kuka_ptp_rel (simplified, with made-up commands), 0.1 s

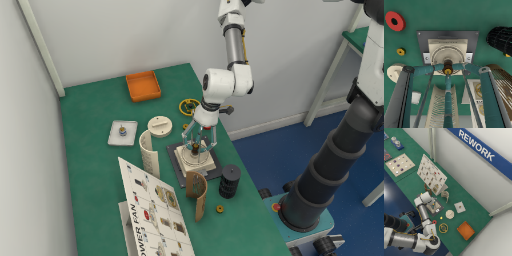R joints 59 50 -98 120 45 -72 17, 480 -168 93, 19 1 -98, 45 89 9, 22, tips 0 -18 199, 15 9 199, -15 9 199. Torso joints 535. Base. Camera 701 428 979, -20 -60 -78, -96 29 3

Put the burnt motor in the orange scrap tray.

PTP_REL {A1 0.33, A2 0.74, A3 -1.20, A4 1.61, A5 -0.82, A6 0.00, A7 1.27}
GRIP(7.8)
SET_torso({t1 -0.9})
